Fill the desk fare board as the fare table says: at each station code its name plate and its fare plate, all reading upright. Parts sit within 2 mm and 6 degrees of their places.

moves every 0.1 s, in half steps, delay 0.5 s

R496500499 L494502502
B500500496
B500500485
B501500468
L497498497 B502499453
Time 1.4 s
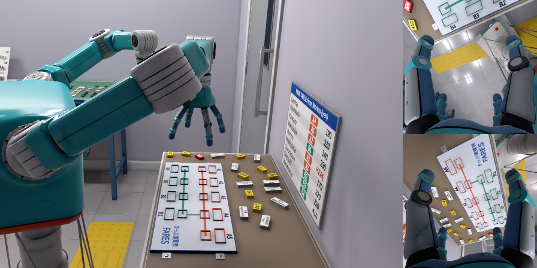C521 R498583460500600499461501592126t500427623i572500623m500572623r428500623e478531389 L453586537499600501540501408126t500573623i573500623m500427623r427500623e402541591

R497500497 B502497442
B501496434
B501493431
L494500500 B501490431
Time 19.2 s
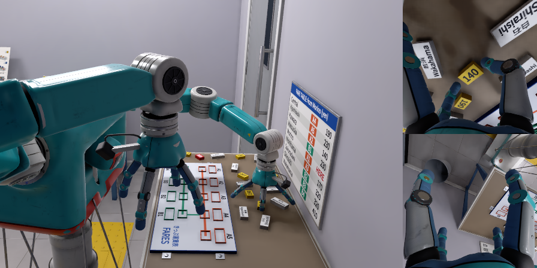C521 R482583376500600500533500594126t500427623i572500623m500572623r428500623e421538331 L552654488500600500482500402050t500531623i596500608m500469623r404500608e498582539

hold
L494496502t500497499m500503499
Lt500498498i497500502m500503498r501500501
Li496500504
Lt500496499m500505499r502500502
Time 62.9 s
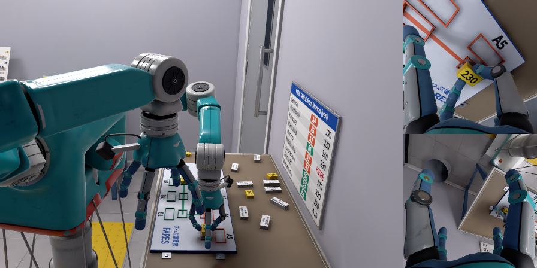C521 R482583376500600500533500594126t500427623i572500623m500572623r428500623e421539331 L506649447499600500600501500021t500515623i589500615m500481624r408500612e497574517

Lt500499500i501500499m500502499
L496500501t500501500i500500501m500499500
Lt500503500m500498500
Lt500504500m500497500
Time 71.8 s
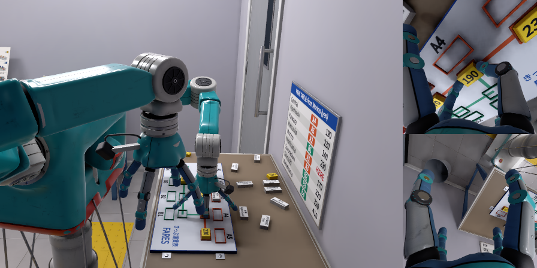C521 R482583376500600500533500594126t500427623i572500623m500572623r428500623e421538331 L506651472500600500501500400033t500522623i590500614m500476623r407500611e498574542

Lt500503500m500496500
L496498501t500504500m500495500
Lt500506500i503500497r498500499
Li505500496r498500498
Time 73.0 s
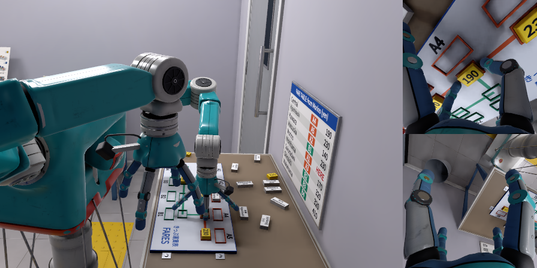C521 R482583376500600500533500594126t500427623i572500623m500572623r428500623e421538331 L506651472500600500501500400047t500530624i596500609m500470623r405500609e498574542

L558476512m500488500
L584488514502504499500
L597500517
L591506517500504500500
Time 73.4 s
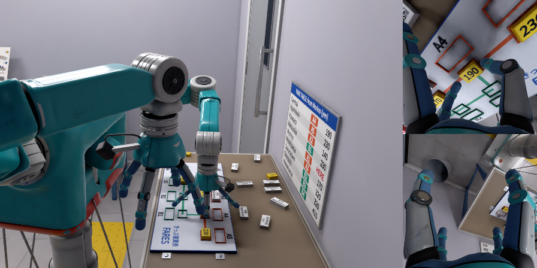C521 R482583376500600500533500594126t500427623i572500623m500572623r428500623e421538331 L507647472500600500500500400048t500531624i594500610m500469623r404500608e498572543

L575506515499504498500
L547504509499504498500
L520502504
hold
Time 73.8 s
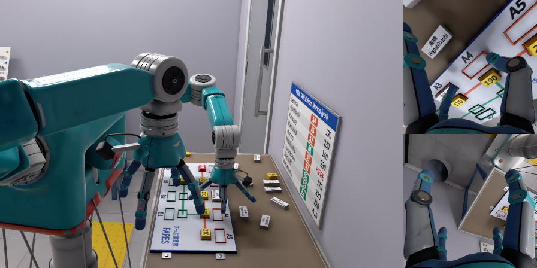C521 R482583376500600500533500594126t500427623i572500623m500572623r428500623e421538331 L524645475500600500498500400070t500542624i595500610m500458623r404500608e498572542

L498498501
hold
hold
L496510499
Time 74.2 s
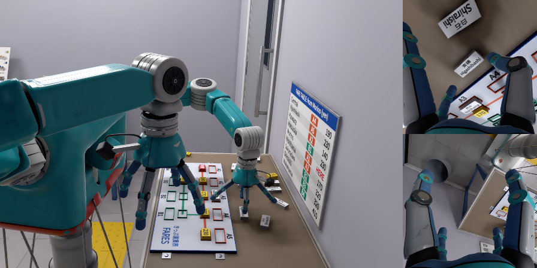C521 R482583376500600500533500594126t500427623i572500623m500572623r428500623e421538331 L536646477500600500496500400071t500542624i595500610m500458623r404500608e499574540

L496524499500498500500
L494528502
L494522502
L496516501
L496512501
hold
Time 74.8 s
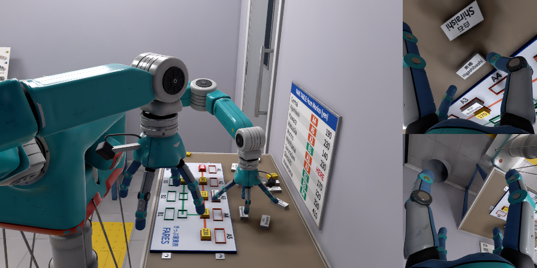C521 R482583376500600500533500594126t500427623i572500623m500572623r428500623e421538331 L537648477500600500496500400071t500542624i595500610m500458623r404500608e499576539

hold
Lt500495500i502500499m500504500
Lt500488500m500512500
Lt500488500m500512500
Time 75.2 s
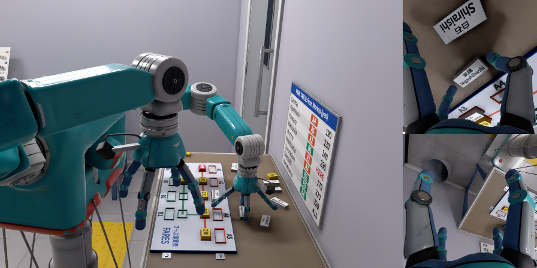C521 R482583376500600500533500594126t500427623i572500623m500572623r428500623e421538331 L536653477500600500497500400071t500542624i595500610m500458623r404500608e499579539

Lt500497499m500504499r501500501
Lt500498499i498500502m500504499r503500503
Li496500503
Lt500495499i495500504m500505499r505500504
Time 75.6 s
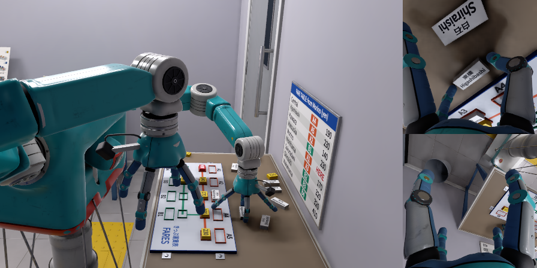C521 R482583376500600500533500594126t500427623i572500623m500572623r428500623e421538331 L536654477500600500497500400067t500540624i595500609m500459623r404500608e499579539

L496490501r502500502
L496482499t500496499i498500502r501500501
L493468498r501500501
L489458493r500500499
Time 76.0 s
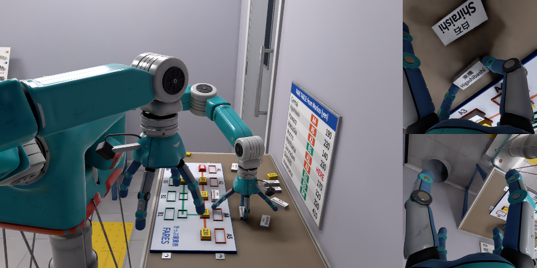C521 R482583376500600500533500594126t500427623i572500623m500572623r428500623e421538331 L536654477500600500497500400056t500534623i595500609m500465623r405500609e499579539

L481460479
L469468459500498500500
L454482439
L443494423500498500500i501500499r497500498
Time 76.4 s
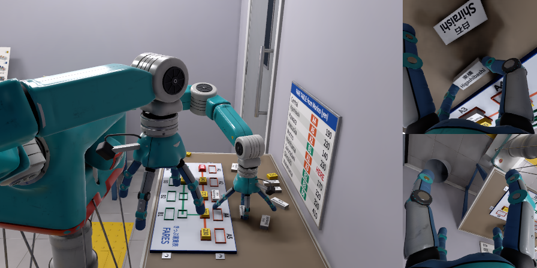C521 R482583376500600500533500594126t500427623i572500623m500572623r428500623e421538331 L536652476500600500496500400055t500533623i591500613m500465623r407500612e499577539

L439500416500496500500
L440504418
L448506432500498500500i499500501
L461506447500498500500
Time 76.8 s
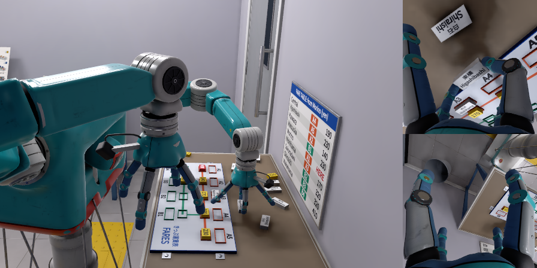C521 R482583376500600500533500594126t500427623i572500623m500572623r428500623e421538331 L532644470500600500497500400055t500533623i591500613m500465623r410500614e499573534

L474504468
L485502486i501500499
L493500496
hold
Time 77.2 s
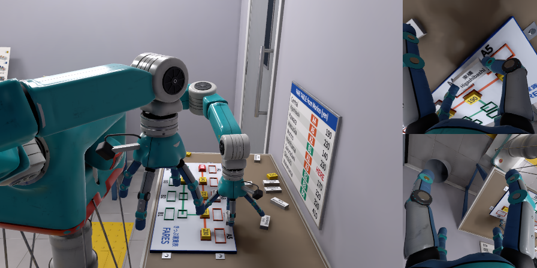C521 R482583376500600500533500594126t500427623i572500623m500572623r428500623e421538331 L520645452500600500499500400055t500533623i591500613m500465623r409500613e497575520

Li499500500
hold
hold
L497506503500498500500
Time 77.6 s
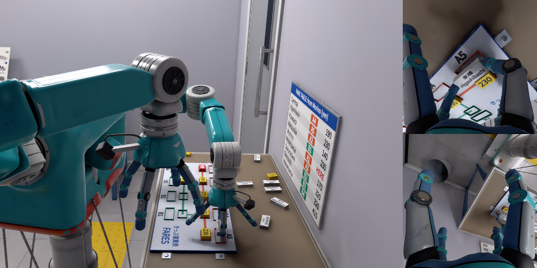C521 R482583376500600500533500594126t500427623i572500623m500572623r428500623e421538331 L516646446500600500500500400055t500533623i591500613m500465623r408500613e496575516

L497514503
L494516502
L496514501
L496510501
L496506501
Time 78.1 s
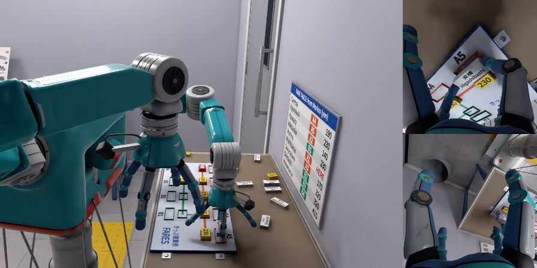C521 R482583376500600500533500594126t500427623i572500623m500572623r428500623e421538331 L516647446500600500501500400055t500533623i590500613m500465623r408500613e496576516

L496504501
Lt500498500m500504500
Lt500499500m500501500
Lt500501500m500499500r499500500
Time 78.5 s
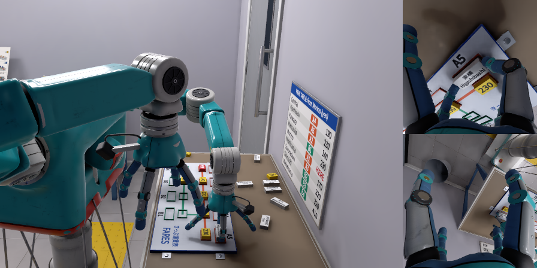C521 R482583376500600500533500594126t500427623i572500623m500572623r428500623e421538331 L516651446500600500501500400055t500533623i590500613m500465623r408500613e496578516

Lt500502500m500498500
Lt500503500m500497500
Lt500504500m500496500r500500501
Lt500505500i503500498r498500498
Li504500497r497500498
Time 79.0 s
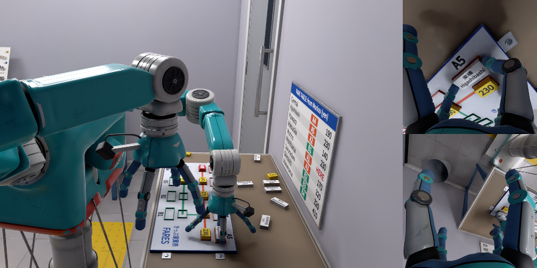C521 R482583376500600500533500594126t500427623i572500623m500572623r428500623e421538331 L516652446500600500501500400056t500534623i590500613m500464623r408500612e496578516

Li505500497r497500497
Li504500497m500499500r497500497
Lr497500497
L496492501
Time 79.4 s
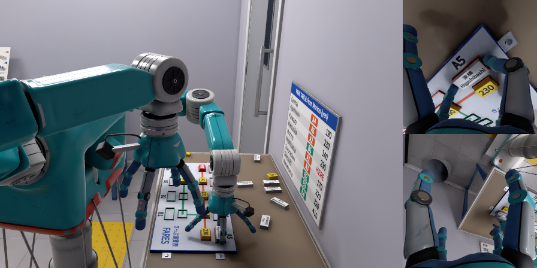C521 R482583376500600500533500594126t500427623i572500623m500572623r428500623e421538331 L516652446500600500501500400064t500538623i590500613m500461623r407500612e496578516

L497486503i501500499
L497476505499502498500
L501470510499506498500t500504500m500496500
L514470527500516500500t500512500m500488500
L529476548500528500500t500514500m500486500
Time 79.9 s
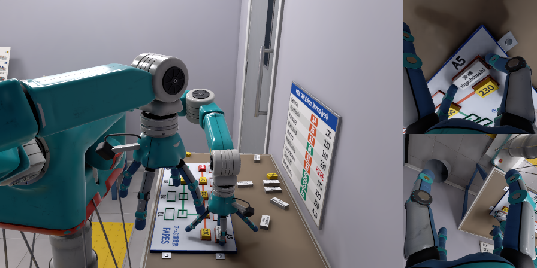C521 R482583376500600500533500594126t500427623i572500623m500572623r428500623e421538331 L516651446500600500501500400067t500540623i595500609m500460623r408500612e496578516

L545486572500542500500
L556494590500554500500
L565498597500560500500
L566498601502562499500
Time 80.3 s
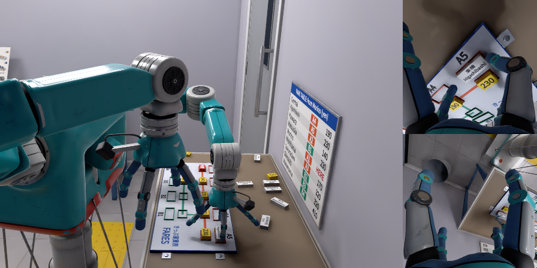C521 R482583376500600500533500594126t500427623i572500623m500572623r428500623e421538331 L518646449500600500495500400076t500545624i596500608m500456623r408500612e497575519

L567498603502562499500
L567498603500564500500
L567498603500564500500
L564498602500564500500
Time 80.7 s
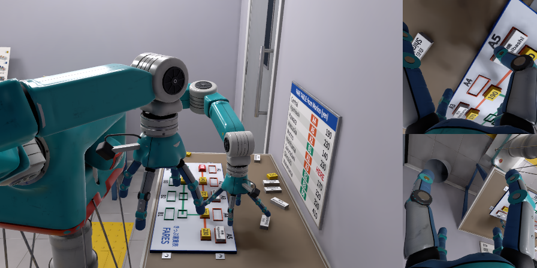C521 R482583376500600500533500594126t500427623i572500623m500572623r428500623e421538331 L530645466500600499459499409096t500555623i596500608m500446623r408500612e499574533

L564500600499564498500
L560502595501560498500
L548506582502550499500
L534506563500540500500
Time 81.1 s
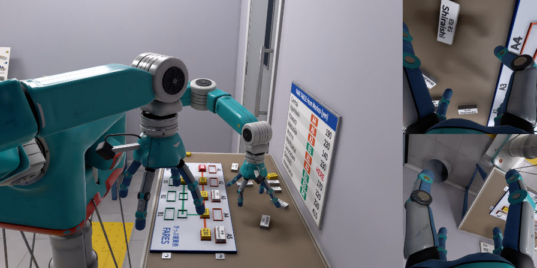C521 R482583376500600500533500594126t500427623i572500623m500572623r428500623e421538331 L546645488499600500422499437096t500555623i596500608m500445623r408500612e498575546

L515504537500526500500
L503500518501514498500
hold
L492496502
